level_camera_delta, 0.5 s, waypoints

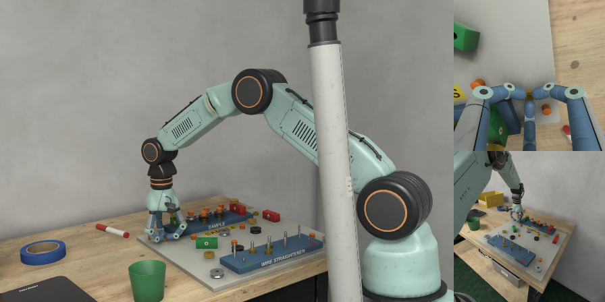R -182 493 1290, 0 100 -1, -99 0 14, 12, tips 0 -14 132, 12 6 132, -12 8 132. Base. Camera 509, 0 19 98, 100 2 0

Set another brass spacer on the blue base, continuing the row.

R530450490500500500488t500507495i489495492m509494493 B500500500
